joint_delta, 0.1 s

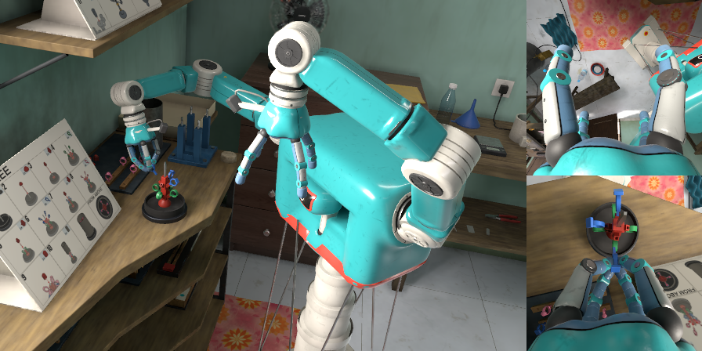R joints 74 89 -65 94 122 -92 31, 424 -404 949, -16 33 -93, 97 -10 -20, 2, tips 0 -8 123, 8 0 123, 0 8 124, -7 0 123. L joints 140 56 -92 70 -47 115 -41, 413 204 1260, 0 0 -100, 0 -100 0, 126, tips 0 73 123, 73 0 123, 0 -73 123, -73 0 123. Torso joints 353. Base. Camera 864 817 1679, -49 -72 -49, -85 51 10

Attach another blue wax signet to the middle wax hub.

R493497502509515510516498t500505497i492500496m500490495r508500496
